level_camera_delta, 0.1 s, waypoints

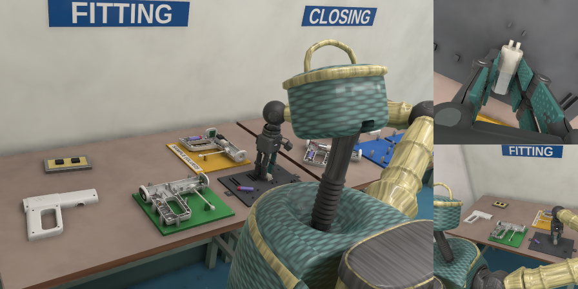R 270 761 1382, 0 100 0, -69 0 -73, 27. Camera 791, 5 44 90, 99 -12 0

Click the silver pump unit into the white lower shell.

R500490500499499500496
